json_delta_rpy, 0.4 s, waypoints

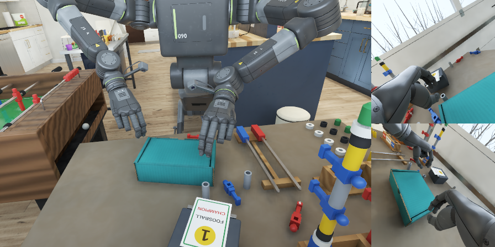R 482 -134 111, 6 12 -99, 82 56 12, 9, tips 15 36 123, 23 60 125, 6 59 124, -10 40 65, -21 39 59. L 580 72 121, 48 -18 -86, -86 8 -50, 18, tips 15 -31 124, 24 -64 125, 6 -64 125, -10 -40 66, -21 -39 59. Base. Camera 1033 92 450, -87 -13 -48, -12 99 -5

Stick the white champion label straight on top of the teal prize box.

{"right": {"position": {"x": 24.6, "y": -10.7, "z": 9.2}, "rotation": {"roll": -3.2, "pitch": 3.5, "yaw": -7.5}, "grip": 0.12, "thumb": {"thumb_x": -0.1, "thumb_y": -2.1, "thumb_z": 0.8}, "index": {"index_x": 0.6, "index_y": -0.2, "index_z": 0.4}, "middle": {"middle_x": 0.0, "middle_y": 1.1, "middle_z": 0.6}, "ring": {"ring_x": -0.1, "ring_y": 0.2, "ring_z": 0.9}, "little": {"little_x": 0.4, "little_y": 0.0, "little_z": -0.2}}, "left": {"position": {"x": 50.7, "y": 17.5, "z": -17.5}, "rotation": {"roll": 1.3, "pitch": -17.3, "yaw": -0.1}, "grip": 0.20, "thumb": {"thumb_x": -0.5, "thumb_y": 2.0, "thumb_z": 0.3}, "index": {"index_x": -0.5, "index_y": 0.4, "index_z": -1.0}, "middle": {"middle_x": 0.0, "middle_y": -0.8, "middle_z": 0.3}, "ring": {"ring_x": 0.2, "ring_y": -0.1, "ring_z": -0.8}, "little": {"little_x": 0.3, "little_y": -0.1, "little_z": -0.5}}, "base": {"forward": 0.3, "left": -0.1, "turn_left": 0.0}}
